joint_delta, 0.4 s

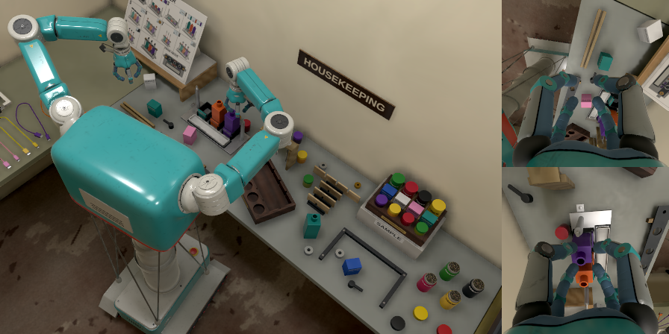R joints 88 31 -70 77 89 -93 -57, 511 -79 193, 0 -1 -100, -51 86 -1, 34, tips 0 -24 123, 24 0 123, 0 23 123, -23 0 123. L joints 103 88 -90 123 -69 83 107, 370 321 270, -1 -1 -100, 60 80 -2, 35, tips 0 24 123, 24 0 123, 0 -24 123, -24 0 123. Torso joints 436. Base. Camera -501 -682 1545, 50 26 -83, 51 -86 4

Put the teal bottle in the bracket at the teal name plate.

R458727513752544506635503t500499500i502500500m500502500r498500500 L512502506495511513498499t500500500i500500500m500500500r500500500 T491 B500500500
